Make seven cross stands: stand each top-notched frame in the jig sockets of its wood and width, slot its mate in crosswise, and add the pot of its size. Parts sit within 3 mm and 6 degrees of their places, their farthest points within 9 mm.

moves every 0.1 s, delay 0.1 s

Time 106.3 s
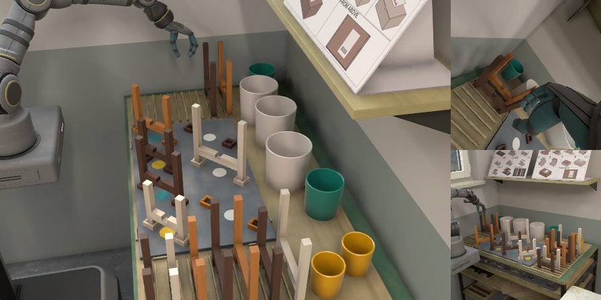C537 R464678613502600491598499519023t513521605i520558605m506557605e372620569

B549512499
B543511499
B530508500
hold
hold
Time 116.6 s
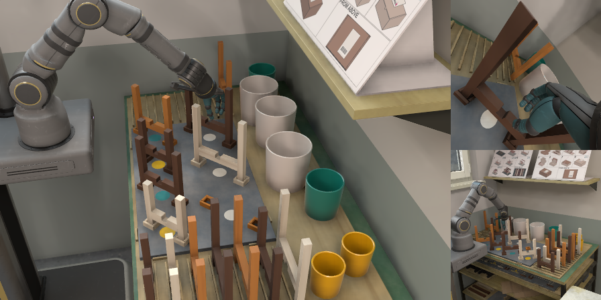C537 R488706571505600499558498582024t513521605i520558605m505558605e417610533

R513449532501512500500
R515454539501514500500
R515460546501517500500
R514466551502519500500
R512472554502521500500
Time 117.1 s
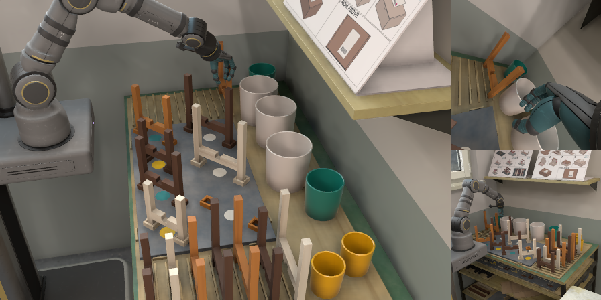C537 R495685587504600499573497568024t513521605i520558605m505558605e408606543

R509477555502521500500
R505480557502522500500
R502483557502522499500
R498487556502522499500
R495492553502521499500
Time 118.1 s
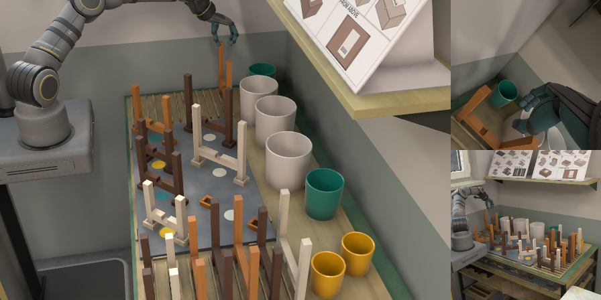C537 R495678629505600501598495519024t513521605i520558605m505558605e402625577

hold
hold
hold
R500506499
R500515499
R500531499e498511508
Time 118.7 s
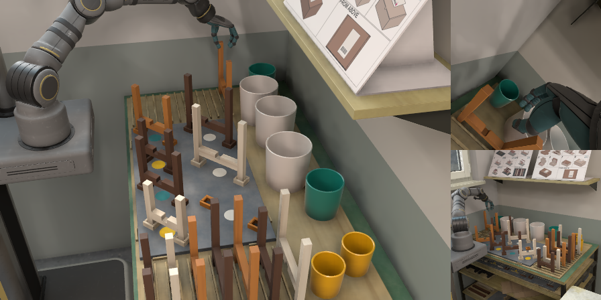C537 R495679630505600501598495518024t513521605i520558605m505558605e402627578

R501545499
R501557499
R501562498
R500561498
R500557498
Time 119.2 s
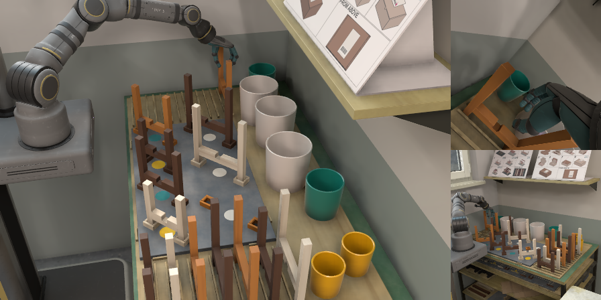C537 R495702630505600501598495519024t513521605i520558605m505558605e403636583

R500546499
R501536499
R500525499
R500518499
hold
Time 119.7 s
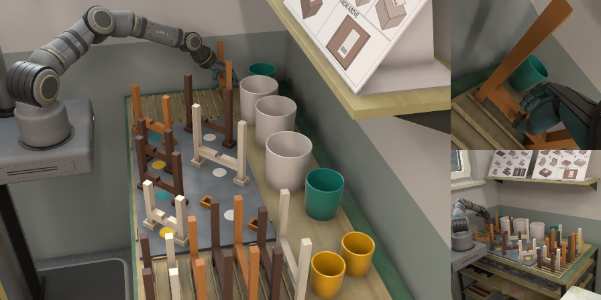C537 R495720629505600501598495518024t513521605i520558605m505558605e405644584

hold
hold
Rt500503500i500498500m500498500
Rt500506500i500496500m500496500
Ri500495500
Rt500505500i500495500m500496500
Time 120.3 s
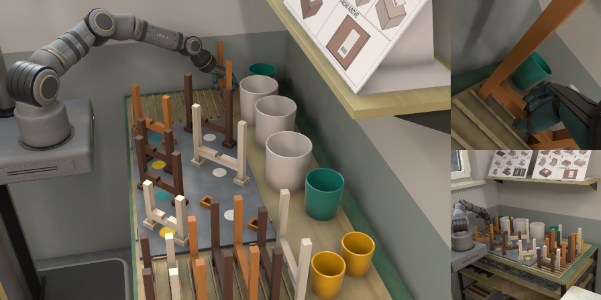C537 R495722630505600501598495518020t513523605i520556605m505556605e406645585

R500500499t500505500i500495500m500496500
Rt500501500i501500500m500496501
Rt500504499i500498500m500499500
Rt501512496i499495498m500497498
Rt502519493i498491497m500494496
Rt502520492i498490496m500492496
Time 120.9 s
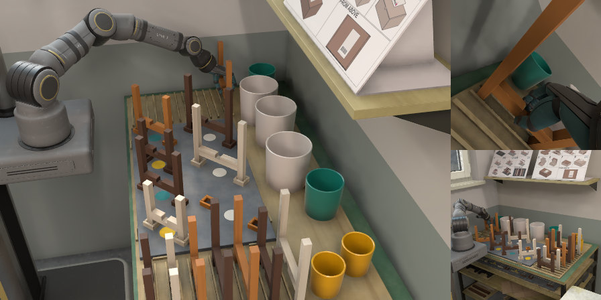C537 R495722629505600501598495518012t513528604i520553605m505553605e406645585

Rt502519493i499489497
Rm499491496
hold
Ri498489496
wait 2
R500494499
R500487499
R497476499
R495468498
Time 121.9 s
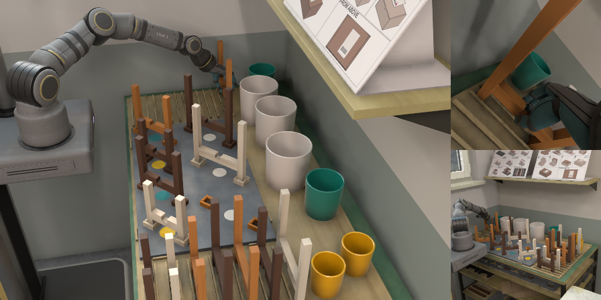C537 R495721630505600501598495518011t513528604i520552606m505553605e405644585

R495455497
R498445494500499501500
R500437489
R501435482500497501500
R501437474500496500500
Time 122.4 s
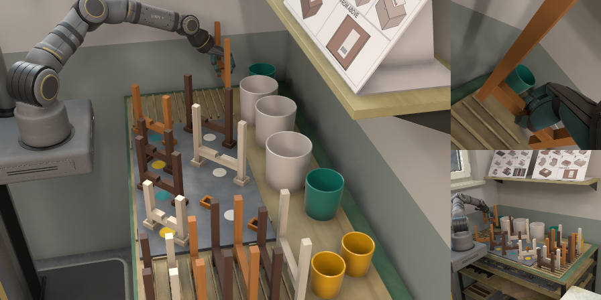C537 R494701628505600501598495519011t513528604i520552605m505553605e402632581

R502441466500495500500
R502448457500494500500
R503454450500493501500
R503461444500491501500e495466461
R504466440500491501500e496470459
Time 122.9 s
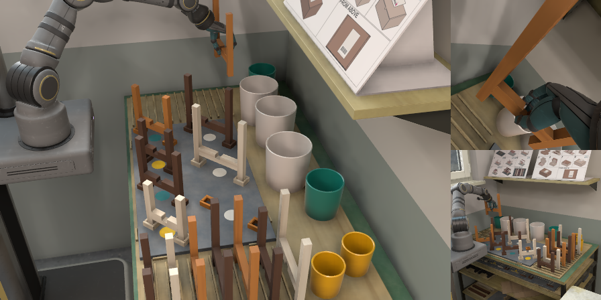C537 R494676613505600502596495527011t512528604i520552605m505553605e399613568

R504472437500491500500
R504477435500490500500
R504482434500490500500
R504485433499490501500
R505489433499490501500
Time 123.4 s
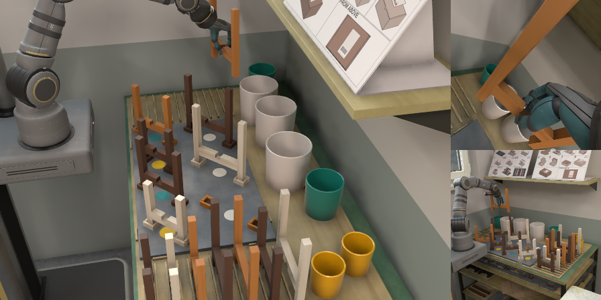C537 R495664585504600503591495541011t512528604i520552605m505553605e397602549

R505492432499489501500
R505495432500489501500
R504497431500489500500
R504500432500489500500
R504502432500489500500
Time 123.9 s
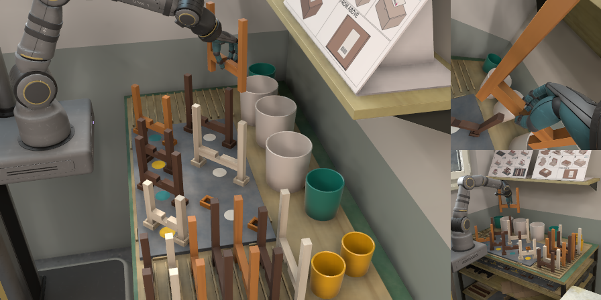C537 R497661555503600503583496555011t512528604i520552605m505553605e399599537

R504505432500490501500
R504507432500490501500
R504512433500490500500e528516483
R504516434500490500500
R504521436499490500500
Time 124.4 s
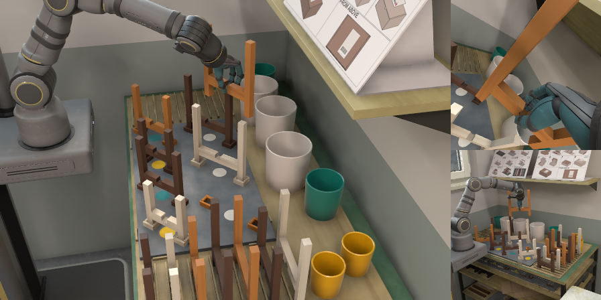C537 R498663525502600504573496568011t512528604i520552605m505553605e407603529

R504526438499490501500
R504533441500491501500
R503539446500492500500
R503547453500493500500
R502553461499494500500t504519493m500492497
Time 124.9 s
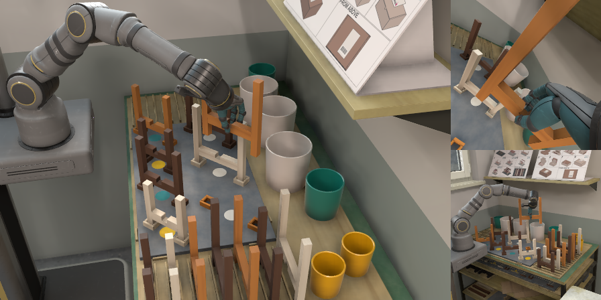C537 R499676497500600504563497578011t512528604i520552605m505553605e421616516

R502559470500496500500
R501560478500497500500
R501556487
R501548493
R500535497
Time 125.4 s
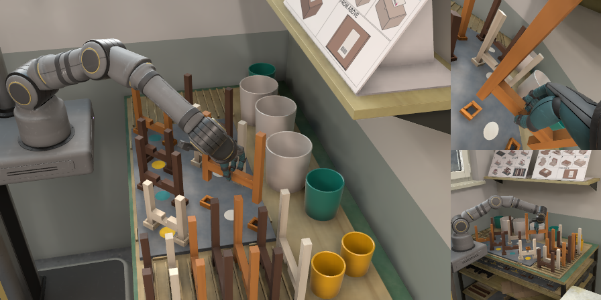C537 R500701484500600504557497582011t513528605i520552605m505552605e428633505

R500523499
R500511500
Re503503503
hold
hold
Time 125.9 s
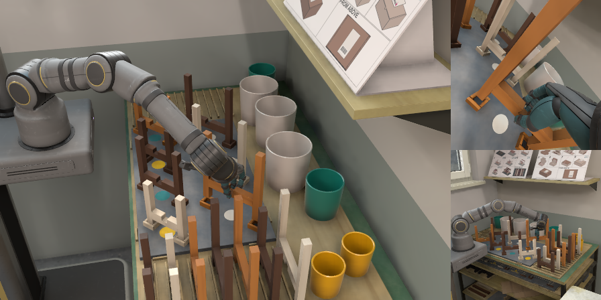C537 R500712483500600504557497582011t513528605i520552605m505552605e430638503

hold
hold
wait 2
R499499501t502519493i497488496
hold
hold
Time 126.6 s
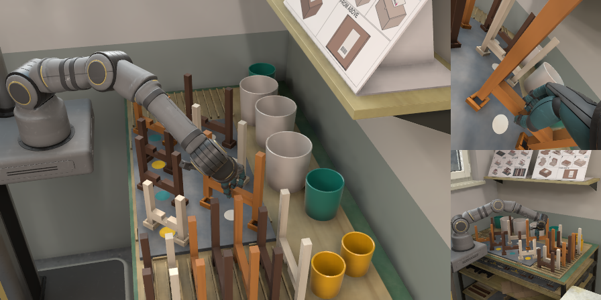C537 R500712484500600504557497582011t513528605i520552606m505552605e430638504

hold
R500504499500498500500
R500509499501497499500
R500512499
R500510500
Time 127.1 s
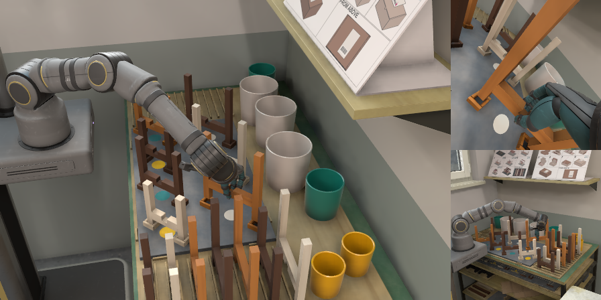C537 R500713483500600504556497583011t513528605i519552606m505552605e430639504

R500508500501500500500
R500506500
hold
R500501500
hold
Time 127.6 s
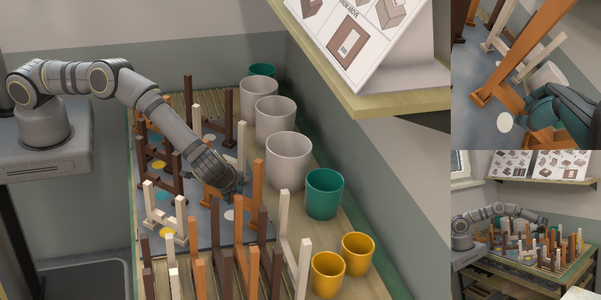C537 R500717483501600505555495583011t513528605i519552606m505552605e431642502

hold
R500502500
R500504500500499500500
R500506500t501518494i499488496
R500505500t501514496i499491497m500494498
R500503500t500505499i500497499m500498499
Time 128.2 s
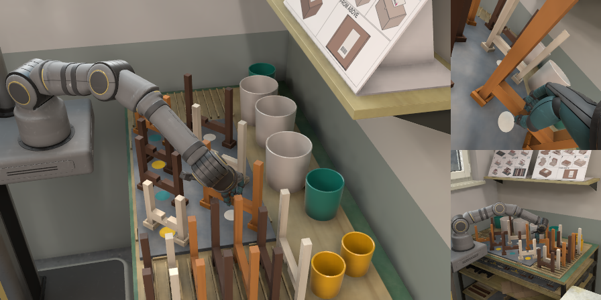C537 R500718483501600505554495584011t513528605i519552606m505552605e431643502

Rt501500500i500501500m500501500
Rt500499500i500502500m500502500
Rt500499500i499502500m500502500
Rt500498500i499502500m500502500
Rt500494499i500504500m500505500
Rt500495499m500504500
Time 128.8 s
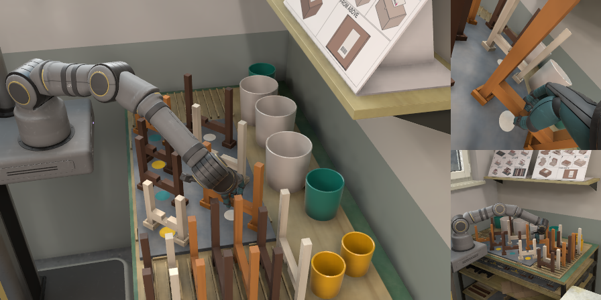C537 R500719483501600505554495584017t513526605i519555606m505555605e431644502

Rm500501500
Rt500499500i501500500
Rm500499500
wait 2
R500494500
R499485500
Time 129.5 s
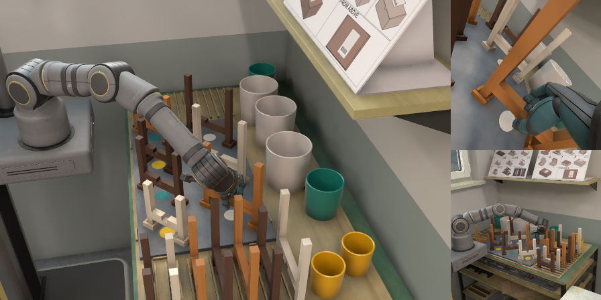C537 R500719483501600505554495584024t513521604i520557606m505557605e431644502

R497470497500502500500
R493458493499505500500
R487451487499511501500
R481451481499516501500
R477459476499519501500
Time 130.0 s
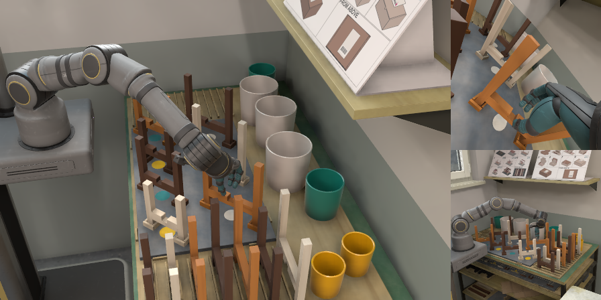C537 R496702479501600504563496577024t513521604i520557606m505557605e426629504

R475468473499521501500
R474478473499521501500e482472507
R474484473499522501500e483476507
R474488473499521501500e484480507
R474489473499522501500
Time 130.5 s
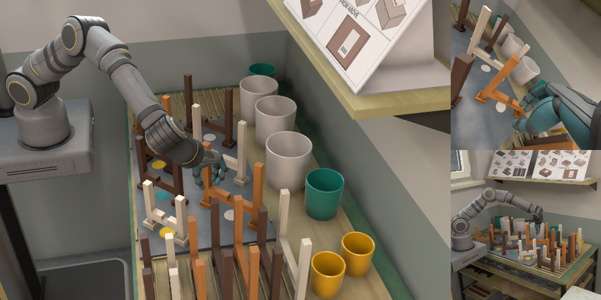C537 R485692469501600502583498555024t513521604i520557606m505557605e419618507

R474489473498521501500
R475490475498521501500
R478491477499518501500
R482493481499515501500
R488494486499511500500
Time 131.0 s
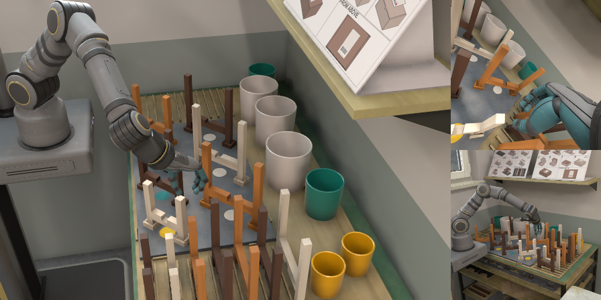C537 R474687457500600501596499527024t513521604i520557606m505557605e412611509

R492497491499507500500
hold
hold
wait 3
B499499500
B495493500
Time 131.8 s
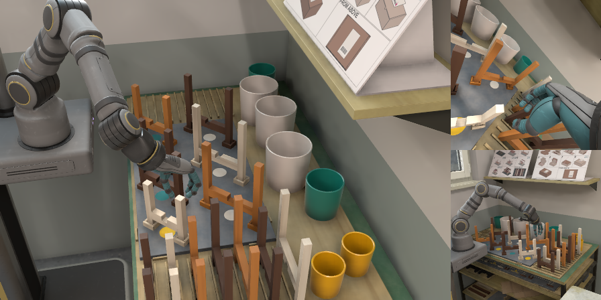C537 R471686454500600500598500519024t513521604i520557606m505557605e410609509

R500499500 B486482500
B476469500
B468459500
B465454499
B465454499
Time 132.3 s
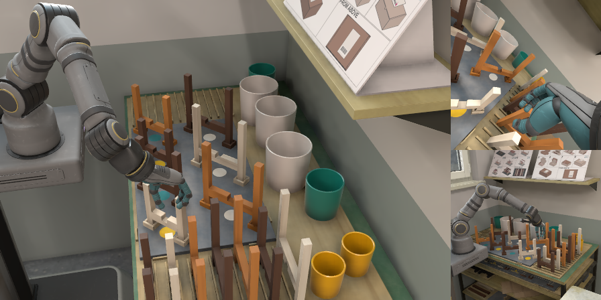C537 R465686442500600500598500519024t513521604i520557606m505557605e404609497

B468458500
B475467500
B484480500
hold
hold
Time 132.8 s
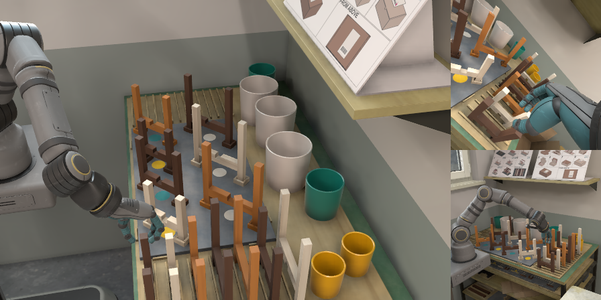C537 R454686420501600500598499519024t513521604i520557606m505557605e394609476

hold
hold
hold
hold
hold
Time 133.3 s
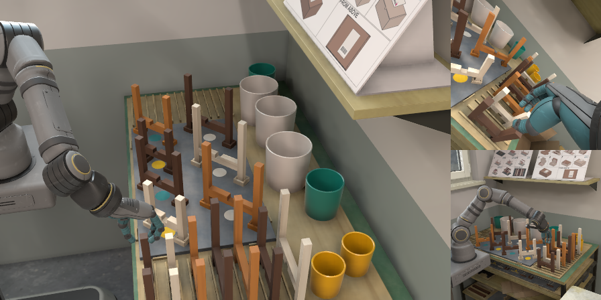C537 R454686421500600500598500519024t513521604i520557606m505557605e394609476

R500505500
R500512500
R501526500
R501537500
R501548500
R501553500
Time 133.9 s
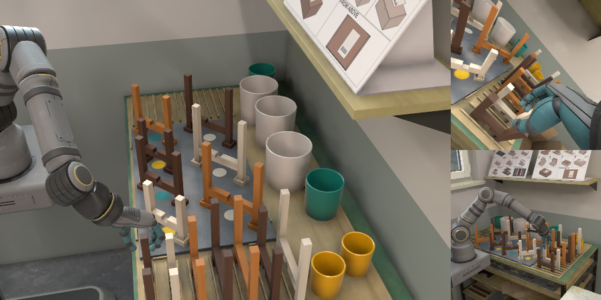C537 R454694421500600500598500519024t513521604i520557606m505557605e396611474

R501552500
R501546500
R501536500500501500500
R501528500
R501520500
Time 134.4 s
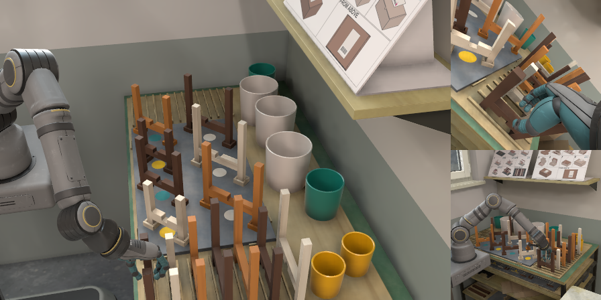C537 R455715420500600500598500519024t513521604i520557606m505557605e401620467

R500514500
R500508500
hold
hold
Rt500503500i500496500m500498500
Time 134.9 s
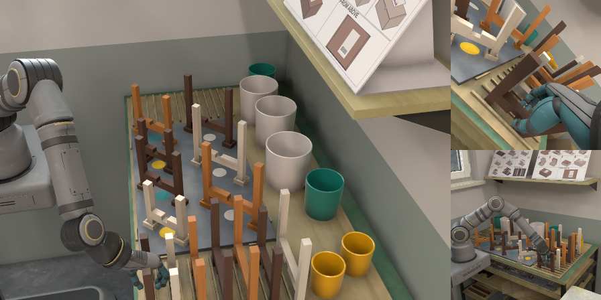C537 R455722420500600500598500518024t513521604i520557606m505557605e403624465

Rt500505500i500494500m500495500
Rt500505500i500493499
Rt500504500i500493499m500495500
Rt499500500i500497500m500495500
Ri500499500m500495500
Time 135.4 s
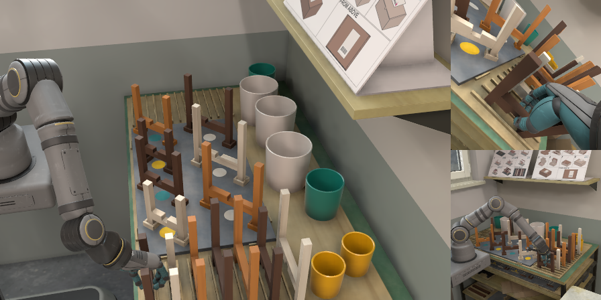C537 R455722420500600500598500518015t513525605i520552605m505553605e403624465

Rt500505498i499498499m500499499
Rt501514496i499494498m500497498
Rt502520494i499492497m500494497
Rt502520493i498490496m500492496
hold
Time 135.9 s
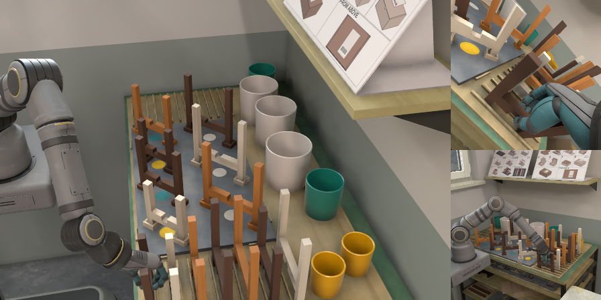C537 R455722420500600500598500518012t513526604i520551605m505551605e403624465

hold
R500493500
R499487500
R497476499e496488509
R495468500
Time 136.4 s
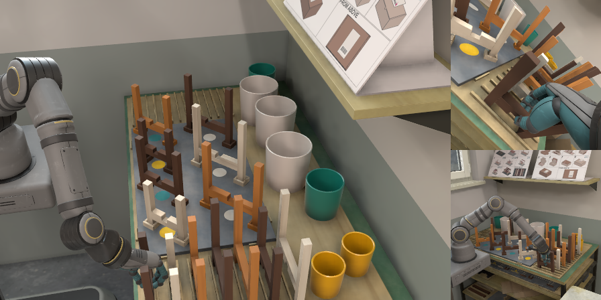C537 R455720420500600500598500518011t513527604i519551605m506551605e402623466

R496455503
R500445508500501500500
R504439517500503500500
R507440527501505500500
R509445538501507500500
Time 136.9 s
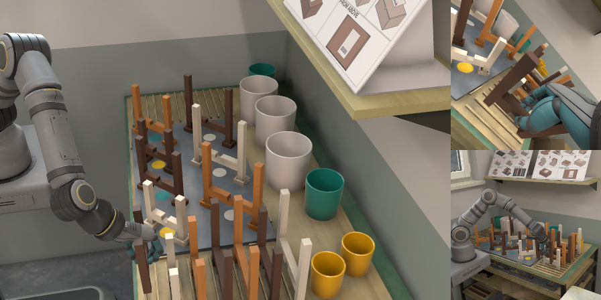C537 R454697424501600500599500516011t513527604i519551605m506551605e394609477

R510451546500509501500
R510458553500510501500
R510464558500511500500
R508470561501512500500
R507474564501513500500
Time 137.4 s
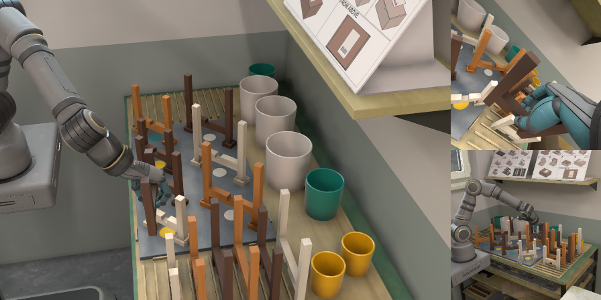C537 R458679443500600500600500503011t513527604i519551605m506551605e381599489

R504479565501513501500
R502482566501513500500
R499485567501513500500
R497486568501513500500
R494489567501514500500
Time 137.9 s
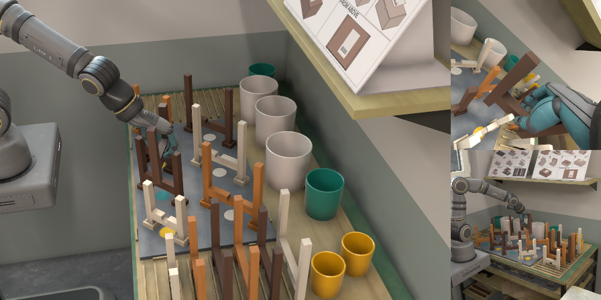C537 R460670472500600501599500484011t513527604i519551605m506551605e363594493

R492491566500514500500
R489496566500514500500
R487499566500514500500
R484505565501514500500
R482511563501514500500
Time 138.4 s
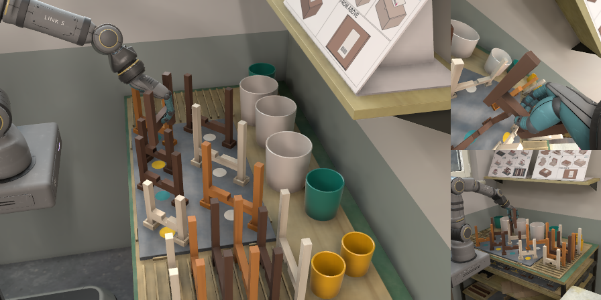C537 R456666503500600500593500464011t513527604i519551605m506551605e358594494

R480521560501513500500
R480530556501511500500
R482542547501509500500t502518494i499490497m499491496
R486550536501507500500
R491553523501505500500
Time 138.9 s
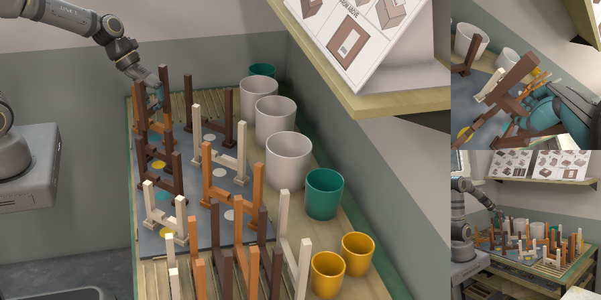C537 R448677529501600501585500448011t513527604i520551605m506551605e365595501

R495548512501503500500
R497536504
R499524500
R500512499
hold
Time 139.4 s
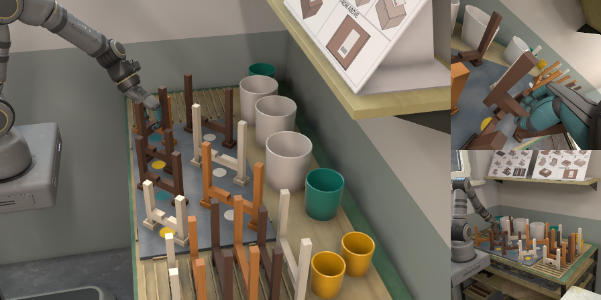C537 R445696536501600501583500444011t513526604i520551606m506551605e376598509

hold
hold
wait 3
R502499499
hold
hold
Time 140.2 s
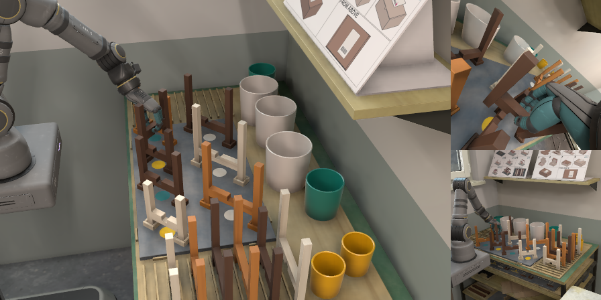C537 R445697536501600502583500444011t513526604i520551606m506551605e376598510

hold
R500505499501501500500
R501512499503502501500
R501523499
R501529500
R500529500
